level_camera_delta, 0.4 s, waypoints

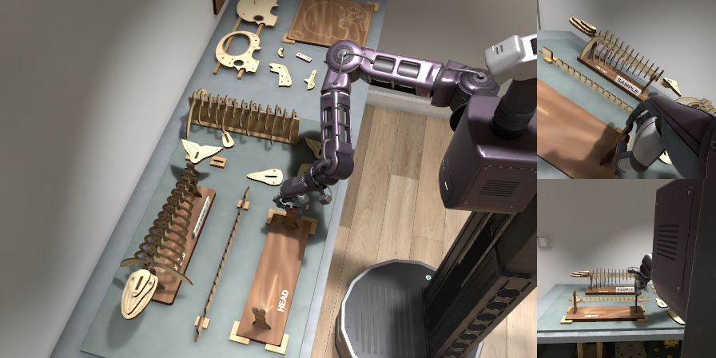R 61 1162 732, -4 98 -19, -96 1 27, 15, tips 13 19 91, 15 57 92, 5 38 53, -8 36 47, -19 35 43. Base. Camera 1289, 0 81 58, 100 0 0

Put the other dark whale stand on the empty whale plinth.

R500504502500500500498t499499500i502500500m500500501r500500500l500500500 B500500500
